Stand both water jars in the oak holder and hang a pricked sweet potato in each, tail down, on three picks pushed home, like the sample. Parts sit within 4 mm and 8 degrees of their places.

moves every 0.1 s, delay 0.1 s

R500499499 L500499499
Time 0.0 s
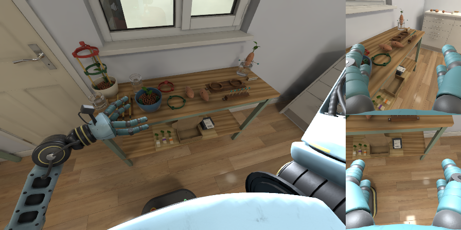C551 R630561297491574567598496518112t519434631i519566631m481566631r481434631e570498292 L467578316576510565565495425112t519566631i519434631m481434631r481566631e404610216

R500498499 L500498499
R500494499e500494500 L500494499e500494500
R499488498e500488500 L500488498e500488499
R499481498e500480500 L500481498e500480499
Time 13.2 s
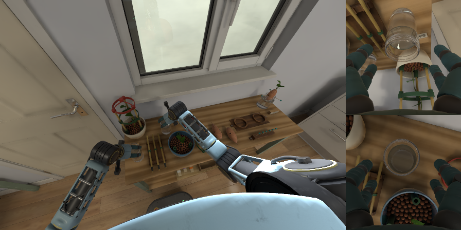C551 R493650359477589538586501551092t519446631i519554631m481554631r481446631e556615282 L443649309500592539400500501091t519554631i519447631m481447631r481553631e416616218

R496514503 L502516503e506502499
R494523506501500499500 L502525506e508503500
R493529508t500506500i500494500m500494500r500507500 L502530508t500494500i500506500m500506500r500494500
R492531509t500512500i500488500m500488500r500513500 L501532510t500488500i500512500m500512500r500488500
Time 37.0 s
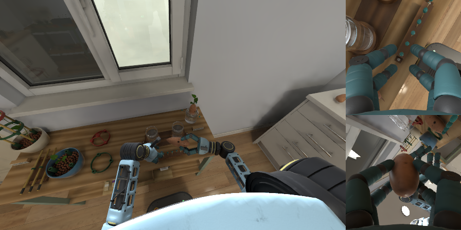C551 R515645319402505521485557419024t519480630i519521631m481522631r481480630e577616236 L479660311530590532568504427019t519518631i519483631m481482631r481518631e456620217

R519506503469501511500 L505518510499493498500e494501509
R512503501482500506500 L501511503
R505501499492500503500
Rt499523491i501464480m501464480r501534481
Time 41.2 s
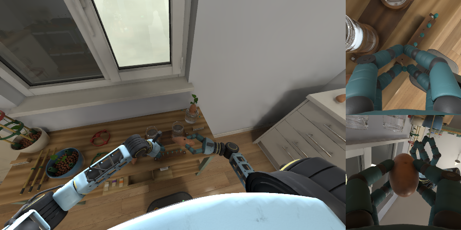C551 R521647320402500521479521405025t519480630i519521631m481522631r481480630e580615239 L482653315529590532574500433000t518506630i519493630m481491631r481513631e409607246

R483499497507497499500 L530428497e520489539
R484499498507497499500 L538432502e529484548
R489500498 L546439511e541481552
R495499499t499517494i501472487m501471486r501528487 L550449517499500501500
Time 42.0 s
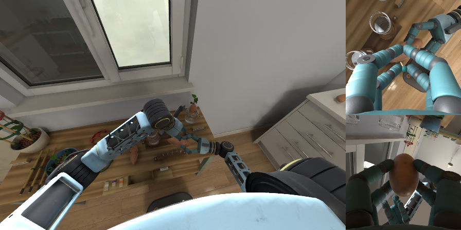C551 R515647319402500518483530406025t519480631i519521631m481522631r481480630e578616240 L507615320528591530574499433000t518506630i519493630m481491631r481513631e430596271

Ri501472487m501471486r501528487 L505510502
Ri501472487m501471486r501528487
Ri501472487m501471486r501528487 L499502499
Ri501472487m501471486r501528487
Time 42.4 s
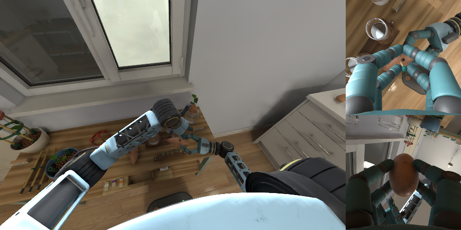C551 R515647319402500518483530406025t519480631i519521631m481522631r481480630e578616240 L511618322529591530575499433000t518506630i519493630m481491631r481513631e433597272

Ri501472487m501471486r501528487
Ri501472487m501470486r501528487
Ri501472487m501470486r501528487
Ri501472487m501471486r501528487 L499500499500500499500
Ri501472487m501471486r501528487 L499501500497500496500
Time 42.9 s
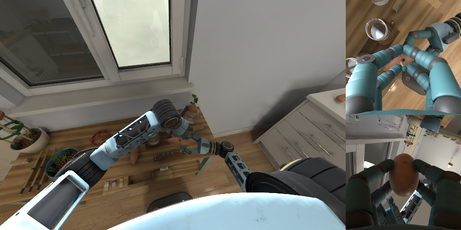C551 R515647319402500518483530406025t519480631i519521631m481522631r481480631e578616240 L511618322529591530574499433000t518506630i519493630m481491631r481513631e433597272

Ri501472487m501470486r501528487 L499502501495500493500
Ri501472487m501470486r501528487 L499504501494500492500
Ri501472487m501470486r501528487 L498505501496500494500
Ri501472487m501470486r501528487 L499505500497500496500
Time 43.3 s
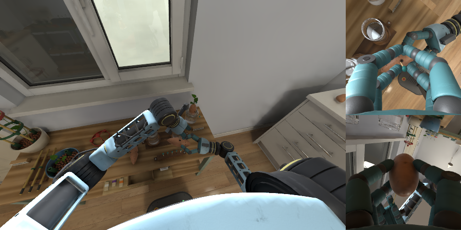C551 R515647319402500518483530406025t519480631i519521631m481522631r481480631e578616240 L511619323535590525574490434000t518506630i519493630m481491631r481513631e432598270

Ri501472487m501470486r501528487 L499505499
Ri501472487m501470486r501528487 L500506499
Ri501472487m501470486r501528487 L500507499
Ri501472487m501470486r501528487 L499508499
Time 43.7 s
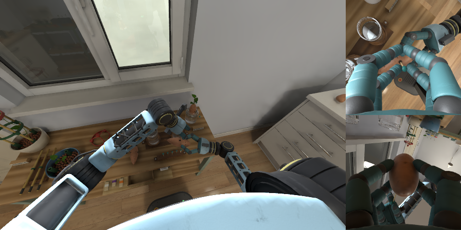C551 R515647319402500518483530406025t519480631i519521631m481522631r481480631e578616240 L511621323537590523574487434000t518506630i519493630m481491631r481513631e432599269

Ri501472487m501470486r501528487 L499507499r500494498
Ri501472487m501470486r501528487 L499505499t500501500i500500499m500503499r500496499
Ri501472487m501470486r501528487 Lt500506500i500495500m500498499r500499499
Ri501472487m501470486r501528487 L499501498t500509501i500492501m500494500r500502500
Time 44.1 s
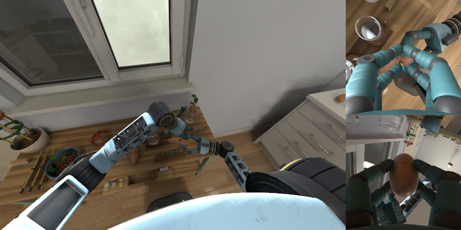C551 R515647319402500518483530406025t519480631i519521631m481522631r481480631e578616240 L511623323537590523574486434000t518507630i519493630m481491631r481514631e432600269

Ri502472487m501470486r501528487 Lm500494500
Ri502472487m501470486r502528487 Lm500495500r500502500
Ri502472487m501470486r502528487 Lm500498500
Ri502472487m502470486r502528487
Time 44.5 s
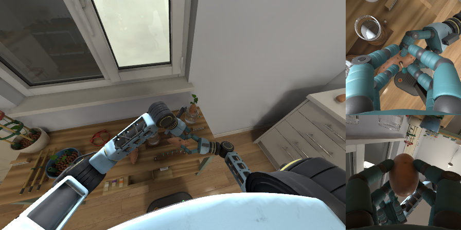C551 R515647319402500518483530406025t519480631i519521631m481522631r481480631e578616240 L511624323537590524574487434013t518515631i519486631m481484631r481515631e432600269

Ri502472487m502470486r502528487 L499499499i500499500
Ri502472487m502470486r502528487 L499498499
Ri502472487m502470486r502528487 L499496499
Ri502472487m502470486r502528487 L500493499
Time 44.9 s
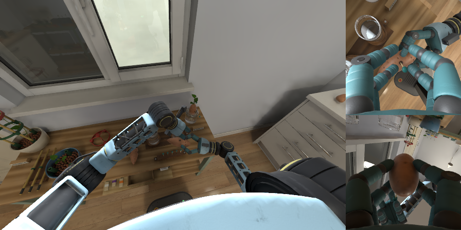C551 R515647319402500518483530406025t519480631i519521631m481522631r481480631e578616240 L511624323537590523574487434014t518515631i519485631m481484631r481516631e432600269

Ri502472487m502470486r502528487 L500491498501500501500
Ri502472487m502470485r502528486 L501491497505500505500
Ri502472487m502470485r502528486 L502492496509500510500
Ri502472487m502470486r502528487 L502494496509500509500
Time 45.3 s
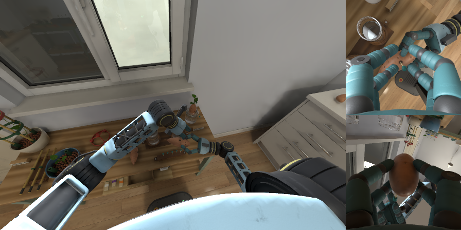C551 R515647319402500518483530406025t519480631i519521631m481522631r481480630e578616240 L511621323534590526574491434014t518515631i519485631m481484631r481516631e433599270

Ri502472487m502470486r502528487
Ri502472487m502470486r502528487
Ri502472487m502470485r502528486
Ri502472487m502470485r502528486
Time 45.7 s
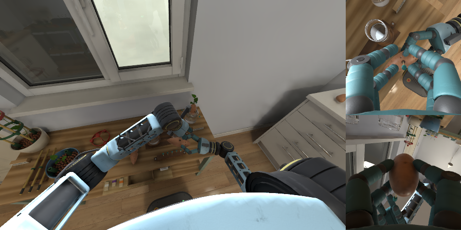C551 R515647319402500518483530406025t519480631i519521631m481522631r481480631e578616240 L512620323529590532574500433014t518515631i519485631m481484631r481516631e433598271

Ri502472487m502470485r502528486 Lt500495500i500506500m500505500r500495500
Ri502472487m502470486r502528487 L500499497
Ri502472487m502470486r502528487 L500499496t500494500m500505500r500495500
Ri502472487m502470485r502528486 Lt500494500i500506500m500505500r500495500e498497502
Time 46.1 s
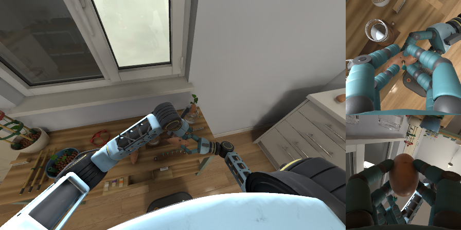C551 R515647319402500518483530406025t519480631i519521631m481522631r481480631e578616240 L512620323529590532574500433006t518511631i519489631m481488631r481512631e433598271

Ri502472487m502470485r502528486 Lt500494500i500506500m500505500r500495500
Ri502472487m502470485r502528486 L499500498m500505500r500495500
Ri502472487m502470485r502528486 L499502498m500505500r500495500
Ri502472487m502470485r502528486 L499504498t500495498i500507497m500505498r500495498
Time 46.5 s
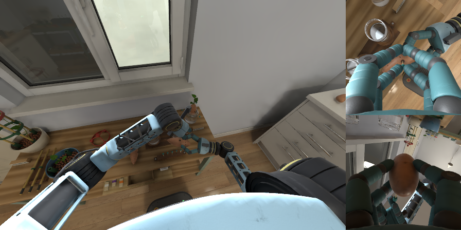C551 R515647319402500518483530406025t519480631i519521631m481522630r481480630e578616240 L512620322529590532574500433000t518506632i519493632m481493631r481507631e433597271

Ri502472487m502470485r502528486 L500505499t500494498i500508497m500505498r500494498
Ri502472487m502470485r502528486 L499507499t500495498i500507497r500495498
Ri502472487m502470485r502528486 L499507499i500507497r500496498
Ri502472487m502471485r502528486 L499508499t500495498m500503498r500497498
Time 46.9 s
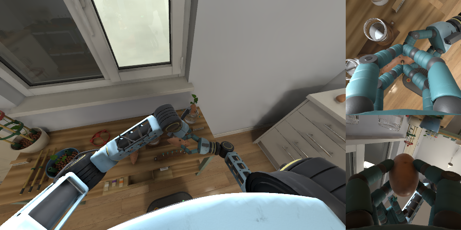C551 R515647319402500518483530406025t519480631i519521631m481522630r481480630e578616240 L512622322529590532574500433000t518505632i519493632m481495631r481505631e432598271

Rt499518493i502470485m502469484r502530485 L500509499m500502498r500498498
Rt499521491i502466482m502465481r502533482 L500508499t500496498
Rt499524490i502463479m502462478r502536479 Lm500501499r500499499
Rt498525489i502462477m502461476r502538477 L499506499m500501500
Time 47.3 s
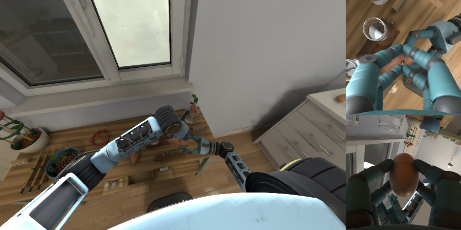C551 R515648319402501518483530406025t519480631i519521631m481521630r481480630e578616240 L512623322529590532574500433000t518505632i519493632m481494629r481505629e433598270

Ri502462477m502461476r502538477 L499505499m500501500r500501500
Ri502462477m502461475r502538477 L499502498i500506497m500500499
Ri502462477m502461475r502537477 L499499498t500497498m500499500r500501500
Ri502462477m502461475r502537477 L500497498t500500499i500502498m500496501r500504501
Ri502462477m502461475r502537477 L500496499t500507499i500495499m500490502r500511502
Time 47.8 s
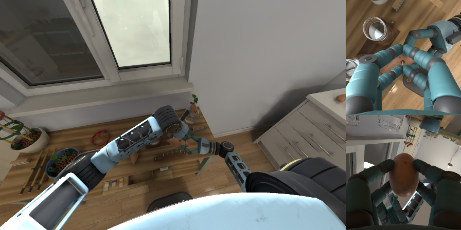C551 R515647320402500518483530406024t519480631i519521630m481521630r481480630e578616240 L512623322528590532574500433000t518506631i519493632m481494628r481506629e433598271

Ri502462477m502461475r502538477 L500497499t500511500i500490500m500486503r500515503
Rt499522491i502465481m502463479r502535480 Lt500510500i500490500r500512502
Rt499516494i502473487m502471485r502528486 L499501499i500493500m500494501r500506501
Ri502472487m502471485r502528486 L499504499t500496500i500504500m500502500r500498500
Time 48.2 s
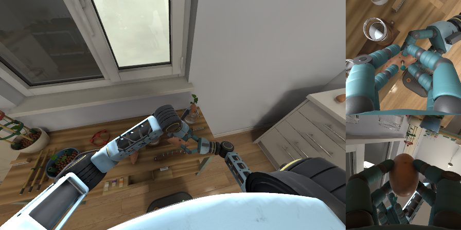C551 R515647320402500518483530406024t519480631i519521630m481521630r481480630e578616240 L512622322529590532574500433015t518516631i519485631m481482631r481519631e433598271

Ri502472487m502471485r502528486 L499506498t500496500i500504500m500503500
Rt499517494i502472487m502471485r502528486 L499505498t500496500i500504500m500503500
Ri502472487m502471485r502528486 Lt500496500i500505500m500504500r500496500
Ri502472487m502471486r502528486 L499501499t500496500i500505500m500504500r500496500
